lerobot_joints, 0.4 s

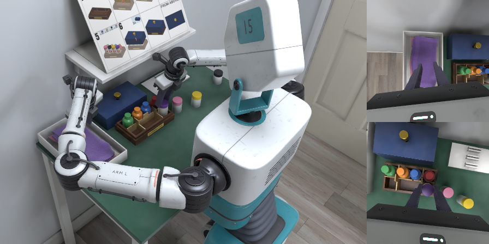R joints 72 40 -72 103 -115 93 -119, 519 -179 98, 25 -1 -97, -4 -100 0, 39. L joints 87 34 -83 85 78 -79 -122, 602 150 141, 30 -12 -95, 10 -98 15, 37. Torso joints 327. Base. Camera -263 754 1194, 41 -58 -70, -76 -64 8
{"right_j1.pos": 72.5, "right_j2.pos": 39.7, "right_j3.pos": -71.6, "right_j4.pos": 103.2, "right_j5.pos": -114.6, "right_j6.pos": 92.8, "right_j7.pos": -118.5, "right_grip.pos": 30, "left_j1.pos": 86.8, "left_j2.pos": 33.9, "left_j3.pos": -82.6, "left_j4.pos": 84.5, "left_j5.pos": 77.6, "left_j6.pos": -78.8, "left_j7.pos": -122.1, "left_grip.pos": 29, "t1.pos": 327.5, "forward.pos": 0.0, "left.pos": 0.0, "turn_left.pos": 0.0}

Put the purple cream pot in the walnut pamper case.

{"right_j1.pos": 71.2, "right_j2.pos": 39.8, "right_j3.pos": -72.4, "right_j4.pos": 103.0, "right_j5.pos": -115.8, "right_j6.pos": 91.3, "right_j7.pos": -118.5, "right_grip.pos": 27, "left_j1.pos": 86.8, "left_j2.pos": 33.9, "left_j3.pos": -82.7, "left_j4.pos": 84.6, "left_j5.pos": 77.6, "left_j6.pos": -78.8, "left_j7.pos": -122.1, "left_grip.pos": 29, "t1.pos": 327.5, "forward.pos": 0.0, "left.pos": 0.0, "turn_left.pos": 0.0}
